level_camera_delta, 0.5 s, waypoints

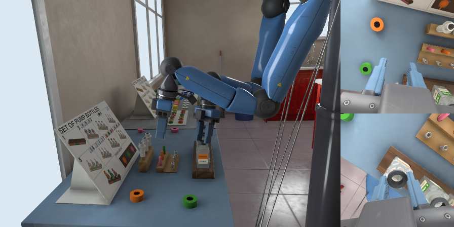R 112 357 941, -17 98 -13, -62 0 78, 36. L -45 290 846, -21 98 3, 11 0 99, 40. Base. Camera 499, -1 26 97, 100 5 0

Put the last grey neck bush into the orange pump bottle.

R501497500500500500494 L501499500
